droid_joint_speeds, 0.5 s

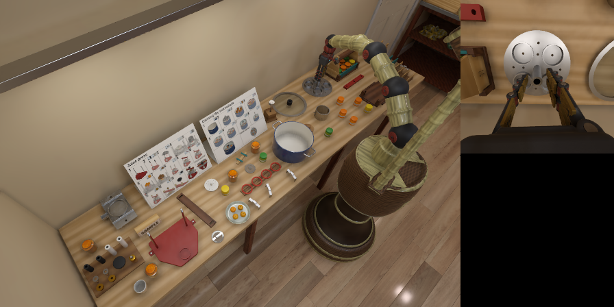R joints 30 54 14 52 0 59 -30, 718 -389 99, 0 0 -100, 0 100 0, 44. Torso joints 246. Base. Camera -10 1190 1435, 42 -40 -82, -69 -73 0

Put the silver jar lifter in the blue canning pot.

[0.00, 0.00, 0.00, 0.00, 0.00, 0.00, 0.00, 0.96, 0.000, 0.000, 0.000, 0.000]
